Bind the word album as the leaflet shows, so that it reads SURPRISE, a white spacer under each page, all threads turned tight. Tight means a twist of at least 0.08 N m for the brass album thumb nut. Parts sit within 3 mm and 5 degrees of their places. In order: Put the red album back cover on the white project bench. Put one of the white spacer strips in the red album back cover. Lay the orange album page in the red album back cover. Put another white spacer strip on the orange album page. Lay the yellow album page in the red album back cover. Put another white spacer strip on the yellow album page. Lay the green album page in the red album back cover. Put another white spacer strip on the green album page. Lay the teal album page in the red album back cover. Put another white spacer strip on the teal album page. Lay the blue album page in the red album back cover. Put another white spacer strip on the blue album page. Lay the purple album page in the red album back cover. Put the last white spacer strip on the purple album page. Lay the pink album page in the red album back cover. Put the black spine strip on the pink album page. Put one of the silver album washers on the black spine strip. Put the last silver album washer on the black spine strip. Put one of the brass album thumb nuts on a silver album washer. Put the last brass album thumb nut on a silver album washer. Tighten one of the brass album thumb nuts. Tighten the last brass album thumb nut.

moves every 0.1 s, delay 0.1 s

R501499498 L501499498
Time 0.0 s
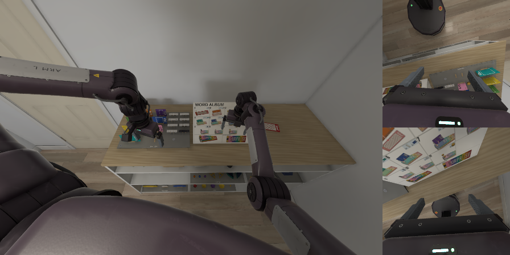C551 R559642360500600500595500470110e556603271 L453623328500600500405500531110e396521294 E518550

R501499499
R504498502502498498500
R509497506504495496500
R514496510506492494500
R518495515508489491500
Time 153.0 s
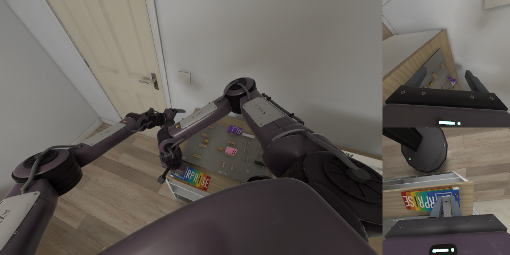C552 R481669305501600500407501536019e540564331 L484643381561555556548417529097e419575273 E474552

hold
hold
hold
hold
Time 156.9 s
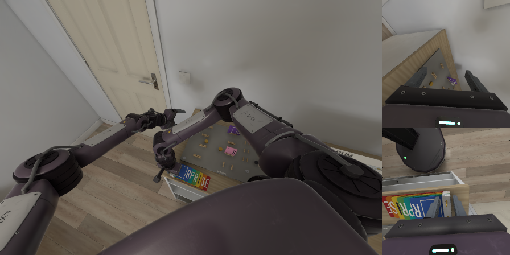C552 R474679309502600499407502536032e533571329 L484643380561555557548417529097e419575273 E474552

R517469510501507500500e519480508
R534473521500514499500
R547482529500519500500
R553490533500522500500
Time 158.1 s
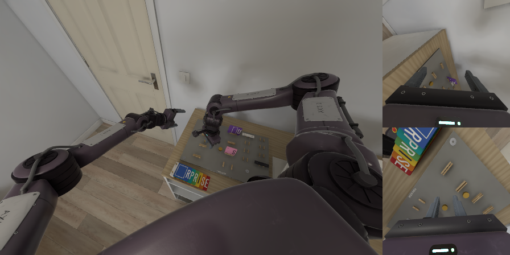C552 R529660346501600499460501592032e588555322 L484643380561555557548417529097e418575273 E474552

R554493534501522500500e517495488
R553493534500522500500
R553493535500523500500
R554493534501523499500
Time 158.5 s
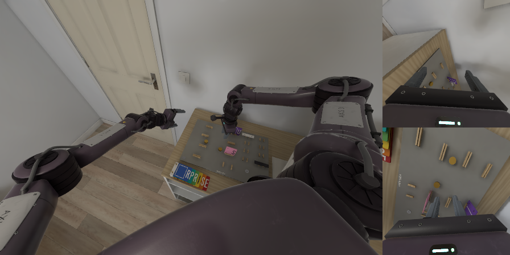C552 R552658362500600499494501600032e598553315 L483643380561555557548417529097e418575273 E474551

R553493533501522499500
R548496530501520500500
R532506520501513500500
R515514509500507500500
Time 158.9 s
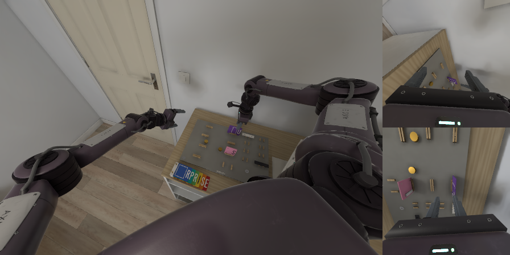C552 R575656377500600500528500596032e599554314 L483643380561555557548417529097e418575272 E474552

R505511502
R501504500
R500500499501500499500
hold
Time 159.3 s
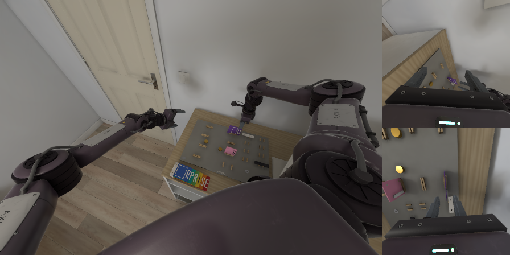C552 R580661380500600499534501594032e596556316 L483643380561555557548417529097e418575272 E474552

hold
hold
hold
R499499498
hold
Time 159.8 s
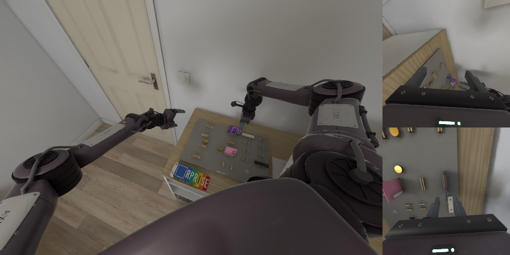C552 R580661380500600500534500594032e596556316 L483643380561555557548417529097e418575272 E474552

R498499497
hold
hold
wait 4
R500506499
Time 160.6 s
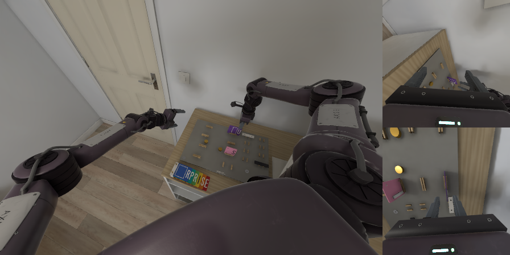C552 R579661380500600500534500594032e596556316 L483643380561555557548417529097e418575272 E474552

R501513499
R501516499
R500514499e489504507
R500508498
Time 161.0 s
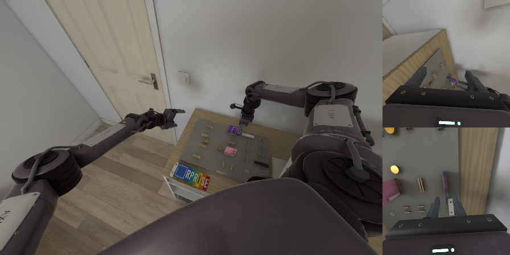C552 R580666380500600500534500594032e594558317 L483643380561555557548417529097e418575272 E474552

R499501499501500501500
hold
R500498498500500500500
R500498498
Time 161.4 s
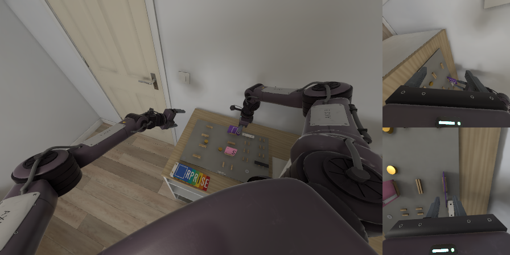C552 R580668381499600500534500594032e594558318 L483643380561555557548417529097e418575272 E474552

hold
R500499498500500500468
hold
hold
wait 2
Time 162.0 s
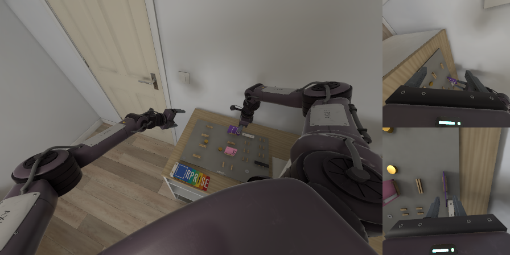C552 R580668380500600500534500594032e594558318 L483643380561555557548417529097e418575272 E474552

hold
hold
hold
hold
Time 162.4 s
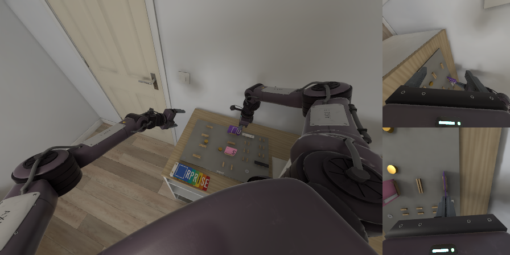C552 R580668380500600499534501594001e594558318 L483643380561555557548417529097e418575272 E474552

hold
hold
hold
R500498500
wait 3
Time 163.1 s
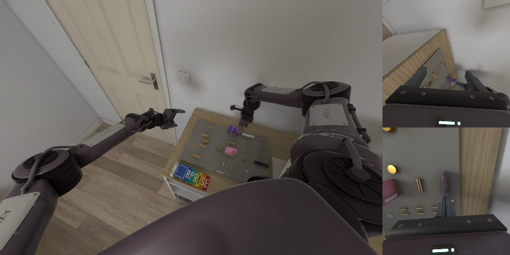C552 R580668381499600499534501594001e593558318 L483643380561555557548417529097e418575272 E474552

R499486499
R495473498500501501500
R478468492496506504500
R458470486491511508500 L501498496
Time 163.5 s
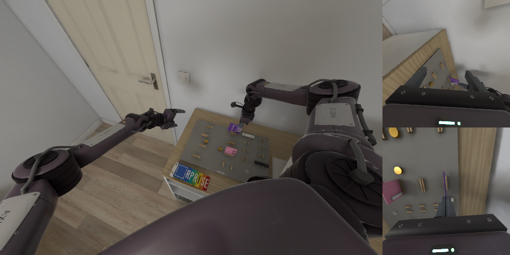C552 R578661380498600498535503593001e595556317 L483643380561555557548417529097e418575272 E474552

R446473483488514511500 L511497491
R441476482487515513500 L524495484
R440477482487516513500 L540493475e501499501
R441477482486516513500 L551491471
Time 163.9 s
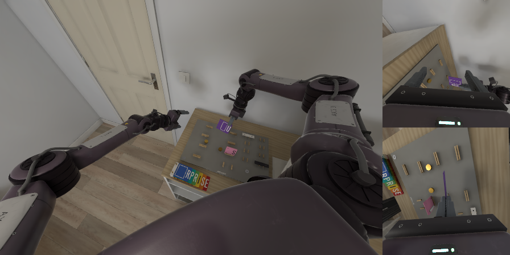C552 R555650373479596483552525582001e593555319 L491642376561555557548417529097e417576272 E474552

R443477482486515513500 L555494474
R446478483488514512500e492502506 L552500483
R457482487490511510500 L538507496
R470488491493508507500 L523511506
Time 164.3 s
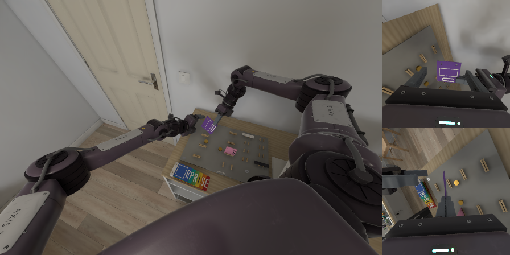C552 R531641367458587473561549562001e590556321 L514641368561555556548417529097e422577274 E474552

R484494494496504504500 L509507506
R494497497 L502501501
hold
hold
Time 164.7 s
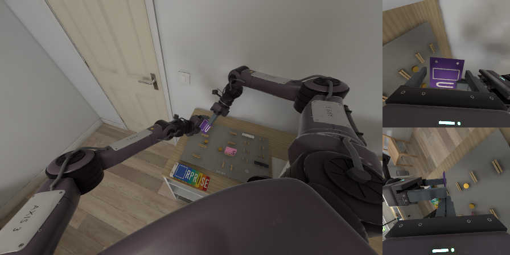C552 R525639365452583470562555556001e590557321 L518644370561555556548417529097e429579275 E474552

hold
hold
R500500498 L499499499
R500500498 L498500500
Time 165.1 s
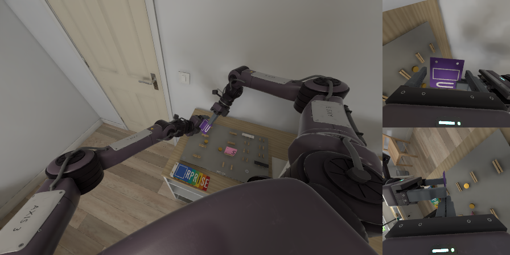C552 R525639366452583470562555556001e590557321 L518644370561555557548417529097e429579275 E474552

hold
hold
hold
L500498498500500500460
L500499498500500500460
